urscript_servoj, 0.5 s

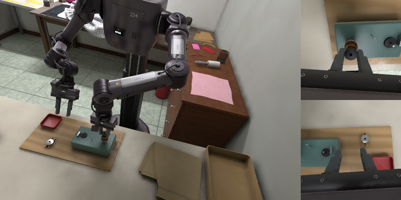R joints 13 35 -26 114 -60 -63 -92, 498 -145 181, 53 10 -84, 18 -98 0, 41. L joints 74 19 -95 78 -77 -12 148, 490 66 128, -1 0 -100, 0 -100 0, 27. Torso joints 860. Camera 937 317 840, -73 -11 -67, -30 94 17
servoj([0.2221, 0.6024, -0.4578, 1.9950, -1.0458, -1.0930, -1.6029]) # right
rq_move(160) # right
servoj([1.3000, 0.3386, -1.6658, 1.3622, -1.3381, -0.2099, 2.5846]) # left
rq_move(192) # left
set_torso([0.860])

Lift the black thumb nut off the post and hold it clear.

servoj([0.2218, 0.6005, -0.4554, 1.9975, -1.0520, -1.0956, -1.5989]) # right
servoj([1.4046, 0.4057, -1.7241, 1.5267, -1.3198, -0.2029, 2.6842]) # left
rq_move(220) # left
